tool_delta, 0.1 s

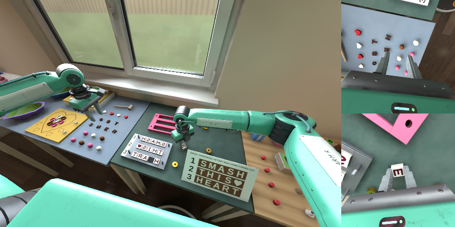R 71 567 340, 8 99 -14, 87 -1 49, 27. L -367 396 403, 0 100 1, -30 1 -95, 40. Base. Camera 586, 0 69 73, 100 0 0

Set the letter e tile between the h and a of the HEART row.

R498499488501500501490 B500500500
